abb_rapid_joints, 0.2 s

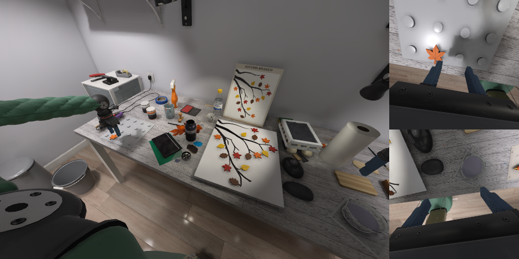R joints 125 83 -118 133 98 -93 49, 523 -422 1041, 0 0 -100, 0 -100 0, 110. L joints 49 96 -67 109 88 -71 9, 539 704 837, 0 0 -100, -9 -100 0, 51. Torso joints 630. Base. Head 21 41. Camera 136 31 1398, 71 27 -66, 35 -93 0
T_ROB_R: MoveAbsJ [125.1,82.8,-117.5,132.6,97.8,-92.5,49.2], vmax, fine, tool0;
T_ROB_R: g_MoveTo 110.0;
T_ROB_L: MoveAbsJ [48.9,95.8,-66.8,108.8,87.8,-71.5,9.1], vmax, fine, tool0;
T_ROB_L: g_MoveTo 50.5;
Set_torso [630.1];
Set_base [0.0,0.0,0.0];
Set_head [20.8,40.7];

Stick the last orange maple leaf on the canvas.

T_ROB_L: MoveAbsJ [47.8,96.5,-67.1,104.9,88.9,-70.3,7.0], vmax, fine, tool0;
